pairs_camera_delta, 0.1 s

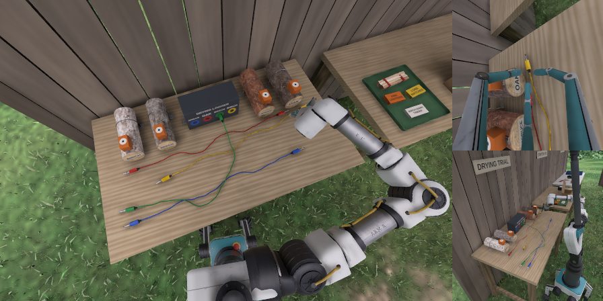R 374 -188 874, 33 -35 88, -31 84 45, 32, tips 0 -22 199, 19 12 199, -19 11 199. Base. Camera 846, -1 -36 -93

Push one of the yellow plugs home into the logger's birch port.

position x=-1 y=-5 z=+33 rotation rx=+0.2 ry=-0.2 rz=-0.1 grip=-1 thumb thumb_x=+0 thumb_y=+0 thumb_z=+0 index index_x=+0 index_y=+0 index_z=+1 middle middle_x=+0 middle_y=+0 middle_z=+1 | base forward=+0 left=+0 turn_left=+0.0
